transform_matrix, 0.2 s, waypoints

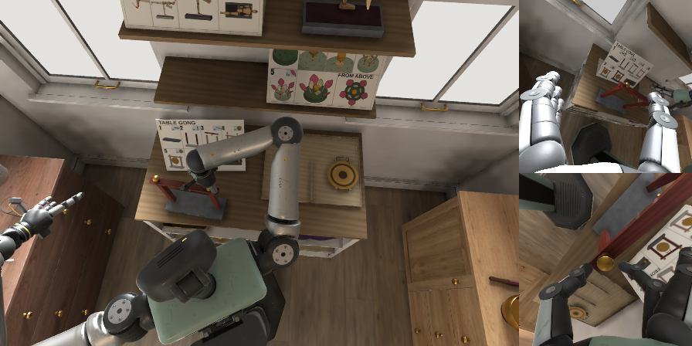R 434 -110 334, 0 1 -100, 96 27 1, 38, tips 0 -29 145, 23 101 131, 0 27 147, -23 101 131. L 517 353 504, 60 -55 -58, -32 -83 46, 126, tips 0 76 145, 23 -74 147, 0 -74 147, -23 -74 147. Base. Camera -46 -120 1479, 36 -16 -92, -42 -91 0
right matrix: -0.271 0.962 0.004 0.434 0.962 0.271 0.010 -0.110 0.008 0.007 -1.000 0.334; gripper: 0.038; thumb: 0.000 -0.029 0.145; index: 0.023 0.101 0.131; middle: 0.000 0.027 0.147; ring: -0.023 0.101 0.131
left matrix: 0.732 -0.317 0.603 0.517 0.093 -0.830 -0.549 0.353 0.675 0.458 -0.578 0.504; gripper: 0.126; thumb: 0.000 0.076 0.145; index: 0.023 -0.074 0.147; middle: 0.000 -0.074 0.147; ring: -0.023 -0.074 0.147
base: 0.000 0.000 0.000

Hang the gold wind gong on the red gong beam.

right matrix: -0.281 0.960 0.018 0.438 0.953 0.276 0.125 -0.128 0.115 0.053 -0.992 0.361; index: 0.023 0.102 0.129; ring: -0.023 0.104 0.128
left matrix: 0.789 -0.318 0.526 0.504 0.111 -0.768 -0.631 0.329 0.605 0.556 -0.570 0.503
